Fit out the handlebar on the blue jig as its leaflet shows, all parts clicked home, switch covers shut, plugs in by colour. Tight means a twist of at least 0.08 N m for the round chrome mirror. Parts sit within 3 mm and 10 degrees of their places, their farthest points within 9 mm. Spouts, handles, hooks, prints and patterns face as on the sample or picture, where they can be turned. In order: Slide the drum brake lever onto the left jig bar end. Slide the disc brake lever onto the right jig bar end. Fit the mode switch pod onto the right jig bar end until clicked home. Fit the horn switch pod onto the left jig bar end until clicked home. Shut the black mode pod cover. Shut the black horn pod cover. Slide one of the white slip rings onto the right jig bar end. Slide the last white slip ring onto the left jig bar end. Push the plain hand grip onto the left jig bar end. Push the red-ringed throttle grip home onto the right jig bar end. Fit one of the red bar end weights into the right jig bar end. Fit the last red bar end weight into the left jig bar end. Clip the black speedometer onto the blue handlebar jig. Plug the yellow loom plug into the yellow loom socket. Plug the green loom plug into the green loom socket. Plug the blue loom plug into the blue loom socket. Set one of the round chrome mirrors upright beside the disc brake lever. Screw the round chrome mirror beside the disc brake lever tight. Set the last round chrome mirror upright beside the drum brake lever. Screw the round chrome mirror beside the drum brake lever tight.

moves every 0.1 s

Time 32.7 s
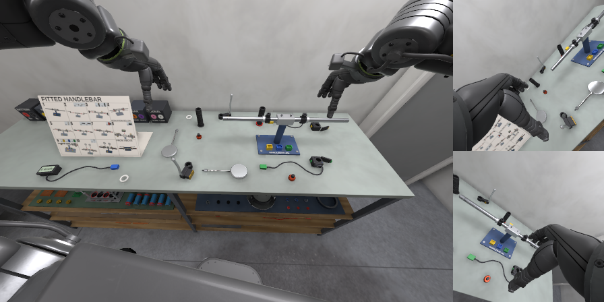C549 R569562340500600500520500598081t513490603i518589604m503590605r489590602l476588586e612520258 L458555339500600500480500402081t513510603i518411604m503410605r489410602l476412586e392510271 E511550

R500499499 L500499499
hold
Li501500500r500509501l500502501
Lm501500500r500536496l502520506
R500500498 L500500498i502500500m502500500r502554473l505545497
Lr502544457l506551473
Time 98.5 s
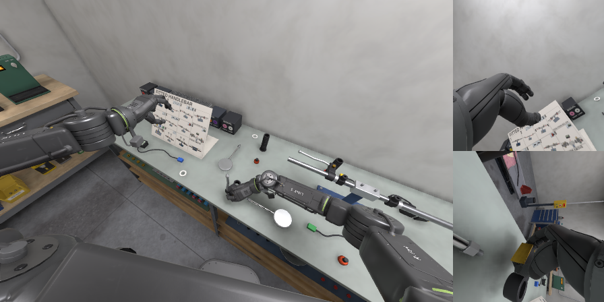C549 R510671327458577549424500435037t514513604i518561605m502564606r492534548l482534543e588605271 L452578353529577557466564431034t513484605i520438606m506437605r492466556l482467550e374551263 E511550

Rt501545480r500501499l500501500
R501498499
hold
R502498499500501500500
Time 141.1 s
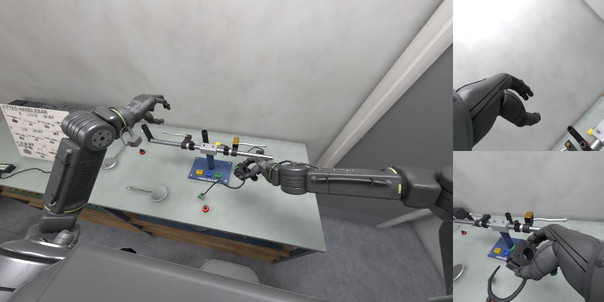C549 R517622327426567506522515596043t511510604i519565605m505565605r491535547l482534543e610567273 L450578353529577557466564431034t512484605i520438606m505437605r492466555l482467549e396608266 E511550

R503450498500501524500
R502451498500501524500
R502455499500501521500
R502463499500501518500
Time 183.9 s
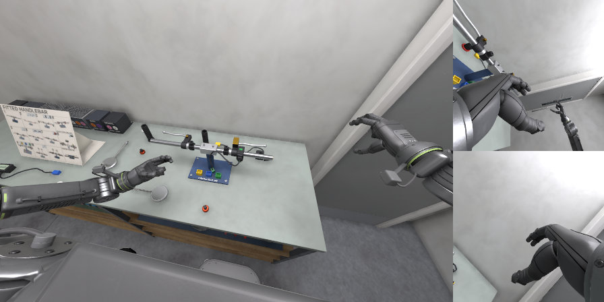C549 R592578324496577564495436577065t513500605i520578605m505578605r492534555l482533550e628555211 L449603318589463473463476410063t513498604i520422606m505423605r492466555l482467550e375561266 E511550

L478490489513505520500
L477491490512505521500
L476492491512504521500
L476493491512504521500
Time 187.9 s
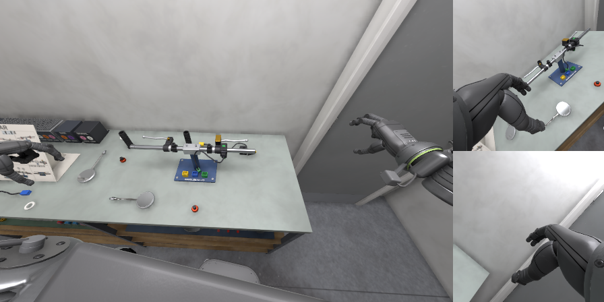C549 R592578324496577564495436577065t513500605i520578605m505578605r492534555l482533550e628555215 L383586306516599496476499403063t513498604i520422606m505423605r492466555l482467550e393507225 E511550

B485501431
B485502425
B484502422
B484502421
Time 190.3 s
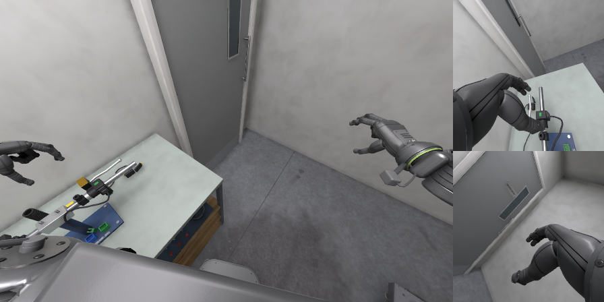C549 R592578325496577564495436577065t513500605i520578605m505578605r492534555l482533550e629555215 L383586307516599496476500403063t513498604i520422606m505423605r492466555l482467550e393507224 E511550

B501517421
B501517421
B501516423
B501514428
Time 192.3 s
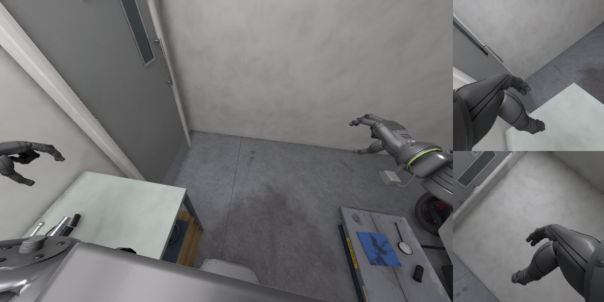C549 R592578325496577564495436577065t513500605i520578605m505578605r492534555l482533550e628555211 L383586306516599496476500403063t513498604i520422606m505423605r492466555l482467550e392506227 E511550

R500521499e500522500 L500521499e500521500
R500526499e500524500 L500526499e499525501
R500531499e500526500 L500531499e498528501
R500531499e500527501 L500531500e498529501
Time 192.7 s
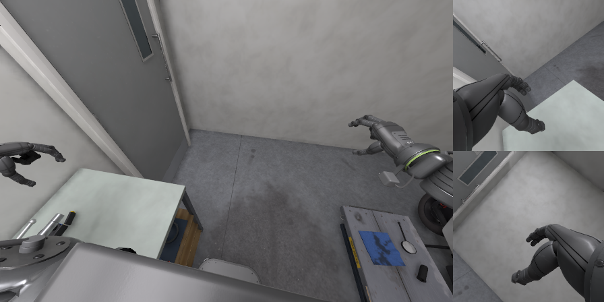C549 R592579325496577564495436577065t513500605i520578605m505578605r492534555l482533550e628554211 L383587306516599496476500403063t513498604i520422606m505423605r492466555l482467550e392506227 E511550

R500529499e500528501 L500529500e499528501
R500527499e500527500 L500526499e500527500
R500526499e500527500 L500526499e500526500
R500525499e500526500 L500525499e500526500
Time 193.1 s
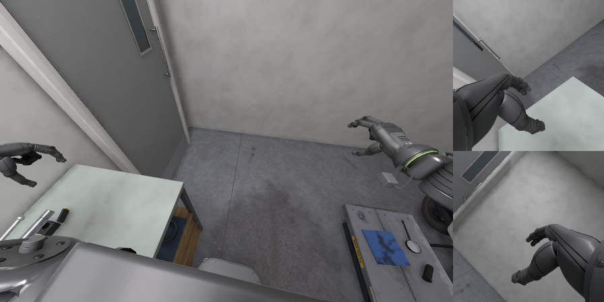C549 R592580325496577564496436577065t513500605i520578605m505578605r492534555l482533550e628554211 L383588306516599496476500403063t513498604i520422606m505423605r492466555l482467550e392506227 E511550

R500526499e500526500 L501526499e500526500
R500526499e500526500 L500525499e500526500
R500525500e500526500 L500525499e501526500
R500525500e500527500 L500526499e501527500
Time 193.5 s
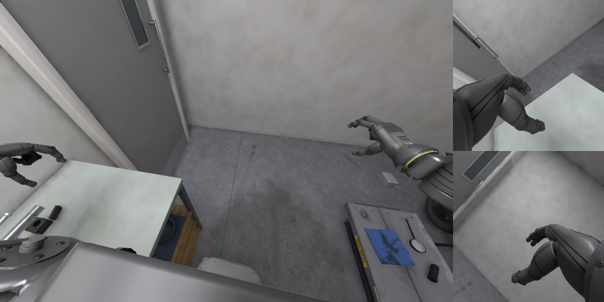C549 R592580325496577564495436577065t513500605i520578605m505578605r492534555l482533550e628554211 L383588306516599496476500403063t513498604i520422606m505423605r492466555l482467550e392506227 E511550

R500527499e500528500 L500527499e500528500
R500527499e500528500 L500527499e500527500
R500527499e500527500 L500527500e499527500
R500526499e500526500 L500526500e500526500
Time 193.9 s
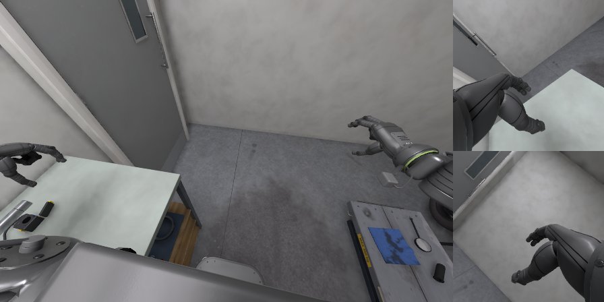C549 R592580325496577564496436577065t513500605i520578605m505578605r492534555l482533550e628555211 L383588306516599496476500403063t513498604i520422606m505423605r492466555l482467550e392506228 E511550

R500527499e500526500 L500526499e500527500
R500526499e500527500 L500526499e500527500
R500526499e500527500 L500526499e500527500
R500526499e500527500 L500526499e500526500
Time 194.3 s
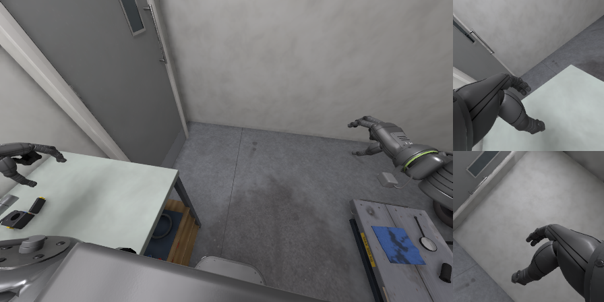C549 R592580325496577564495436577065t513500605i520578605m505578605r492534555l482533550e628554211 L383588306516599496476500403063t513498604i520422606m505423605r492466555l482467550e392506227 E511550

R500525499e500526500 L500525499e500526500
R500525500e500525500 L500525499e500525500
R500525500e500525500 L500525499e500525500
R500525499e500525500 L500525500e500525500
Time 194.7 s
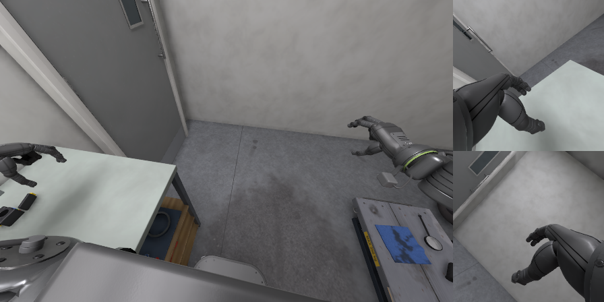C549 R592580325496577564495436577065t513500605i520578605m505578605r492534555l482533550e628555211 L383588306516599496476500403063t513498604i520422606m505423605r492466555l482467550e392506227 E511550

R500525499e500525500 L500525500e500526500
R500523499e500526500 L500523500e501525500
R500520499e500526500 L500520499e503524499
R500515499e500522500 L500515499e503519499
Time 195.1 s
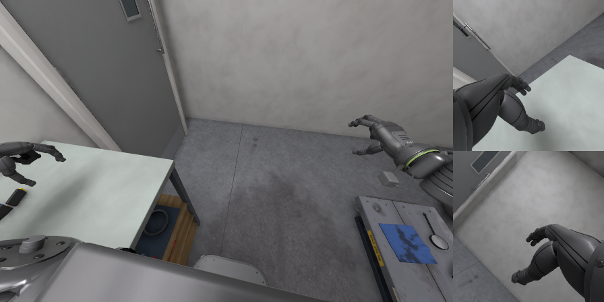C549 R592579325496577564496436577065t513500605i520578605m505578605r492534555l482533550e628554211 L383587306516599496476499403063t513498604i520422606m505423605r492466555l482467550e392506227 E511550

R500509499 L500509499e502512499
L500504499
hold
hold
hold
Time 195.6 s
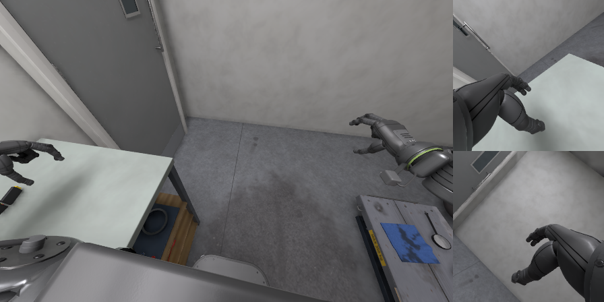C549 R592578325496577564495436577065t513500605i520578605m505578605r492534555l482533550e628555211 L383586306516599496476500403063t513498604i520422606m505423605r492466555l482467550e393507227 E511550

hold
E507499
E528496
E559492
E593487
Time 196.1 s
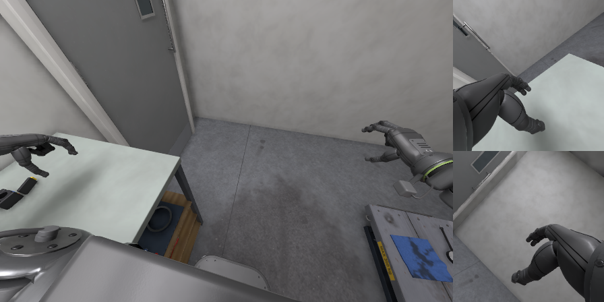C549 R601578315502577564503436577065t513500605i520578605m505578605r492534555l482533550e625556199 L390586317516599494467500406063t513498604i520422606m505423605r492466555l482467550e393507237 E516549

E621482
E640480
E648479
E643480
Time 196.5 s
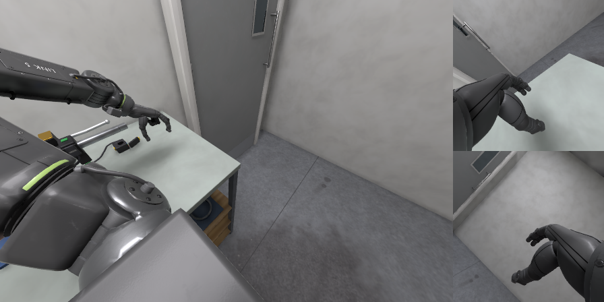C544 R630580249535577553543436564065t513500605i520578605m505578605r492534555l482533550e590557137 L452588361510599487423500437063t513498604i520422606m505423605r492466555l482467550e412508292 E548544

E625482
E597486
E562491
hold
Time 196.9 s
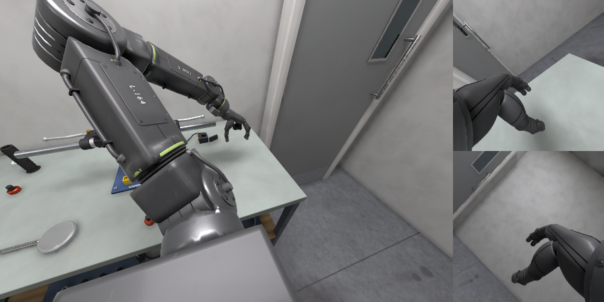C540 R624581188555577532567436538065t513500605i520578605m505578605r492534555l482533550e538559106 L516589368503599483402500478063t513498604i520422606m505423605r492466555l482467550e449510324 E574541

hold
hold
hold
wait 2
L509490495502501500500
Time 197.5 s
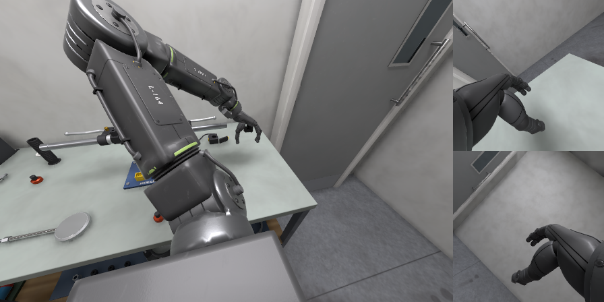C540 R622581182557577529569436535065t513500605i520578605m505578605r492534555l482533550e533559104 L522589367502599483402500483063t513498604i520422606m505423605r492466555l482467550e453510326 E577540

L517481492504503501500
L516480497509507503500
L509486507513511504500
L501494517517514504500
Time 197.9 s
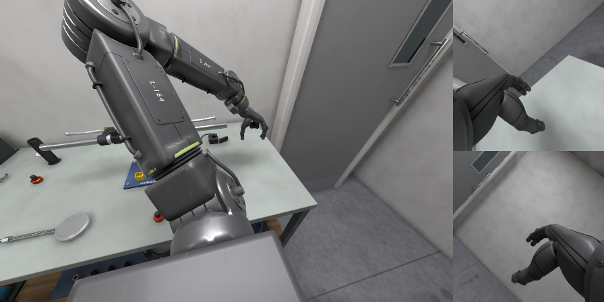C540 R622581182557577529569436535065t513500605i520578605m505578605r492534555l482533550e533559105 L526584367499600492401498489063t513498604i520422606m505423605r492466555l482467550e456506325 E577540

L496499523518516504500
L493503525519516505500
L491503526519516505500
L491503525519516505500
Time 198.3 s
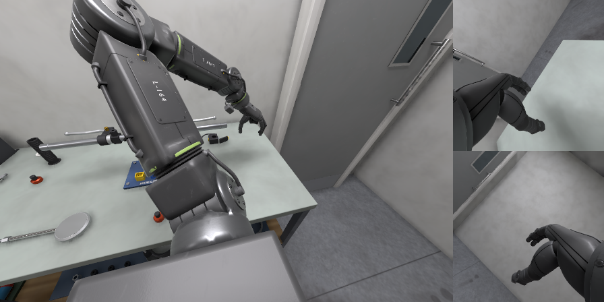C540 R622581182557577529569436535065t513500605i520578605m505578605r492534555l482533550e533559104 L525584375495599514400494507063t513498604i520422606m505423605r492466555l482467550e457507326 E577540

L492503525519516505500
L492502524519516506500
L493501524519515506500
L495500524519515506500
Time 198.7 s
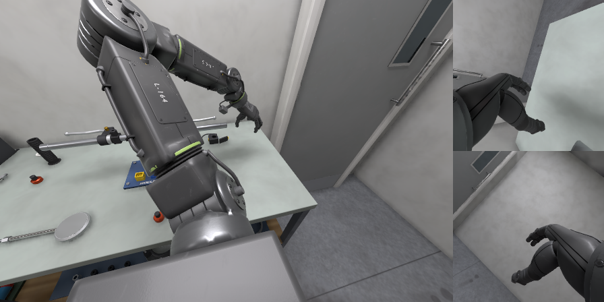C540 R622581182557577529569436535065t513500605i520578605m505578605r492534555l482533550e533559104 L522585385493593536404485523063t513498604i520422606m505423605r492466555l482467550e457509328 E577540

L496499523519516507500
L497497523518516507500
L497496522518516507500e500505505
L499495521518516507500e500505504
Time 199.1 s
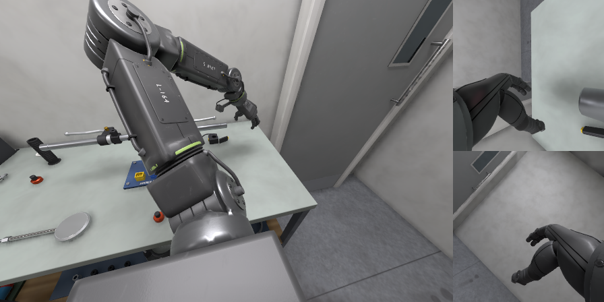C540 R622581182557577529569436535065t513500605i520578605m505578605r492534555l482533550e533559104 L521584393496583556411471535063t513498604i520422606m505423605r492466555l482467550e457510330 E577540

L499494521519515508500e501504504
L501492521519515508500e502502504
L502491520518515508500e503501504
L502491519518516508500
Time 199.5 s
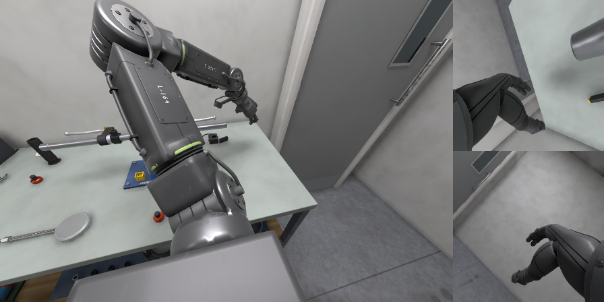C540 R622581182557577529569436535065t513500605i520578605m505578605r492534555l482533550e533559104 L522581401501569573421456543063t513498604i520422606m505423605r492466555l482467550e458511331 E577540

L502491519518516509500
L502490519518515509500
L502490519518515509500
L503489519518515510500
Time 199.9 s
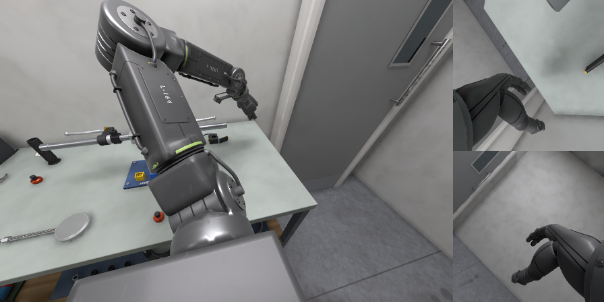C540 R622581182557577529569436535065t513500605i520578605m505578605r492534555l482533550e533559104 L523578408509553584435439545063t513498604i520422606m505423605r492466555l482467550e459512332 E577540

L503489518518515510500
L503489518517514510500
L503489517517514510500
L503488517518514511500
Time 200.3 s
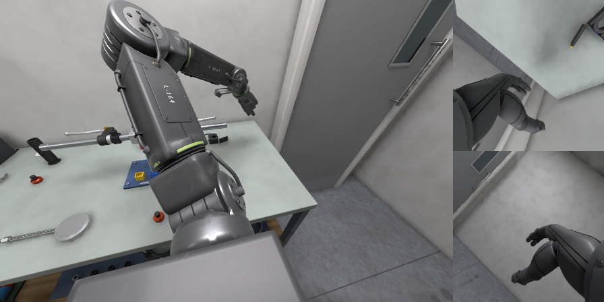C540 R622581182557577529569436535065t513500605i520578605m505578605r492534555l482533550e533559104 L525574414519537591450424541063t513498604i520422606m505423605r492466555l482467550e461512334 E577540

L503487517518514511500
L503487516518514511500
L503487516518514511500
L503487515518514511500
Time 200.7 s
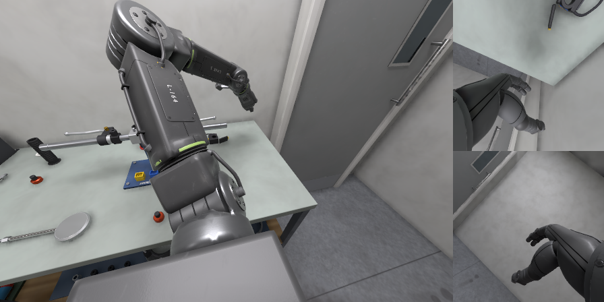C540 R622581182557577529569436535065t513500605i520578605m505578605r492534555l482533550e533559104 L527569420530520593466411531063t513498604i520422606m505423605r492466555l482467550e462512335 E577540

L503487515518514512500
L503487514517513512500
L503487514517513512500
L503488513518513512500
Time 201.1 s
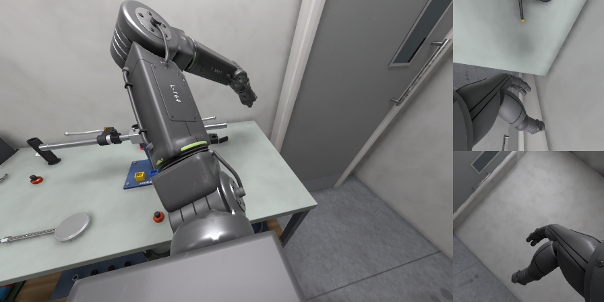C540 R622581182557577529569436535065t513500605i520578605m505578605r492534555l482533550e533559104 L529565425543507590483403516063t513498604i520422606m505423605r492466555l482467550e464512336 E577540

L503488513518513513500
L502488512518512513500
L502488511517512513500e503502503
L503488510517512513500e495509505
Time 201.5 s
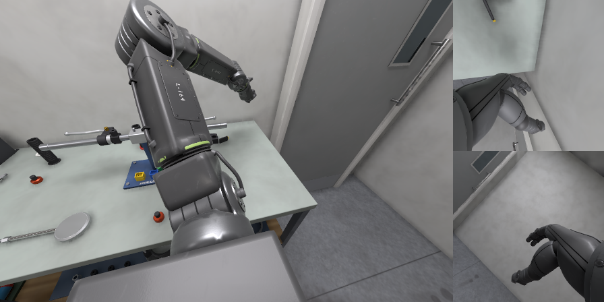C540 R622581182557577529569436535065t513500605i520578605m505578605r492534555l482533550e533559104 L530561429556496583498400496063t513498604i520422606m505423605r492466555l482467550e466511336 E577540

L503488510518512513500e489516507
L502488510518512513500e491513506
L502489510518512513500
L502489509518512513500
